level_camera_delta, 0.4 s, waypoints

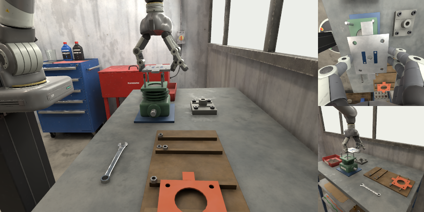R -8 93 686, 0 100 0, 98 -1 -21, 94, tips 0 -62 176, 30 52 178, 0 55 178, -30 102 174. Camera 308, -2 35 94, 100 5 0

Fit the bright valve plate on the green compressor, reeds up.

R484505548501500500485t500529497i500477497m500475497r500507496
